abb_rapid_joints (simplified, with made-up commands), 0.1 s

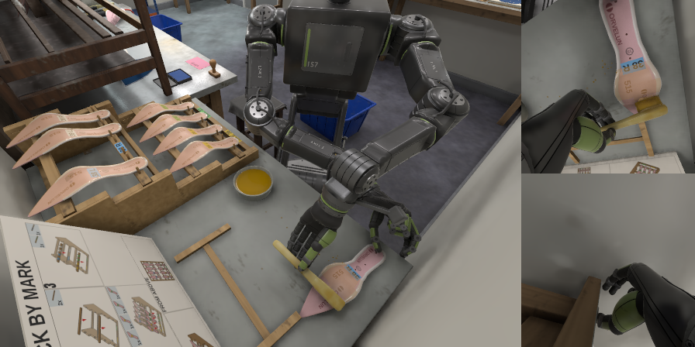R joints 62 -6 -92 67 -22 -36 20, 592 214 816, 95 2 -33, 3 99 13, 40, tips 13 20 125, 24 74 125, 6 74 125, -10 40 66, -22 39 59. L joints 81 10 -81 54 -104 63 25, 700 16 865, 82 -38 -43, 46 -2 89, 3, tips 14 -40 122, 19 -57 125, 4 -61 125, -12 -62 120, -27 -64 108. Torso joints 330. Base. Camera 924 -16 1387, -65 -16 -75, -23 97 -1
T_ROB_R: MoveAbsJ [62.0,-5.7,-91.8,66.5,-22.1,-35.9,20.1], v10, fine, tool0;
T_ROB_R: g_MoveTo 39.7;
T_ROB_R: Set_thumb [13.4,19.6,124.7];
T_ROB_R: Set_index [23.7,74.3,125.4];
T_ROB_R: Set_middle [6.2,74.5,125.1];
T_ROB_R: Set_ring [-9.9,40.2,65.7];
T_ROB_R: Set_little [-21.6,39.0,59.3];
T_ROB_L: MoveAbsJ [81.4,10.2,-80.6,53.6,-104.3,62.9,25.1], v10, fine, tool0;
T_ROB_L: g_MoveTo 3.3;
T_ROB_L: Set_thumb [13.6,-40.4,122.3];
T_ROB_L: Set_index [19.4,-56.7,125.4];
T_ROB_L: Set_middle [4.4,-60.7,125.3];
T_ROB_L: Set_ring [-12.3,-62.5,120.3];
T_ROB_L: Set_little [-26.6,-64.5,108.5];
Set_torso [329.7];
Set_base [0.0,0.0,0.0];

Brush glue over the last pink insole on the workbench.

T_ROB_R: MoveAbsJ [61.4,-5.6,-91.7,66.0,-22.6,-35.4,20.9], v50, fine, tool0;
T_ROB_R: g_MoveTo 42.7;
T_ROB_R: Set_thumb [26.5,17.5,125.1];
T_ROB_R: Set_index [23.8,74.4,125.4];
T_ROB_R: Set_middle [6.2,74.6,125.1];
T_ROB_R: Set_ring [-9.9,40.2,65.6];
T_ROB_R: Set_little [-21.4,39.0,59.2];
T_ROB_L: MoveAbsJ [81.3,9.8,-82.2,59.0,-107.0,63.2,31.8], v300, fine, tool0;
T_ROB_L: g_MoveTo 0.0;
T_ROB_L: Set_thumb [17.9,-58.9,114.4];
T_ROB_L: Set_index [19.5,-42.8,119.9];
T_ROB_L: Set_middle [4.5,-59.1,124.6];
T_ROB_L: Set_ring [-12.0,-57.2,118.4];
T_ROB_L: Set_little [-26.9,-64.9,108.6];
